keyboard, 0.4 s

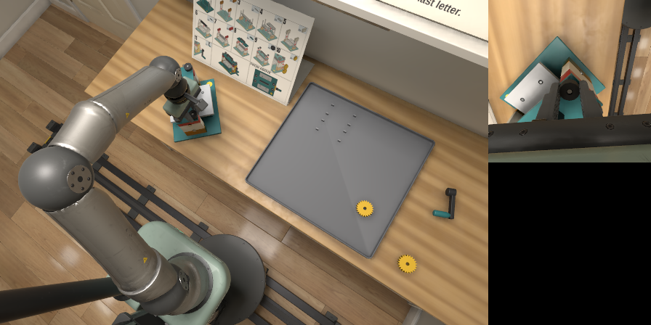R -275 819 416, 0 100 0, -50 0 -86, 26. Base. Camera 958, -13 95 29, 99 14 0

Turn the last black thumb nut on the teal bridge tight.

> r1 e12 z15
